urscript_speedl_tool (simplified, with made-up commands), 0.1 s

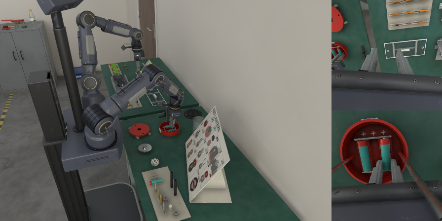R 29 957 1350, -13 99 -3, -31 -1 95, 17. L -190 672 1604, 0 100 0, -12 0 99, 40. Base. Camera 983, -1 53 85, 100 1 0

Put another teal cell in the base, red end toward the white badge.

right: speedl(in_tool([0.000, 0.000, 0.000, 0.00, 0.00, 0.00]), a=5)
right: rq_move(181)
left: speedl(in_tool([0.000, 0.000, 0.000, 0.00, 0.00, 0.00]), a=5)
left: rq_move(161)
set_base([0.000, 0.000, 0.00])
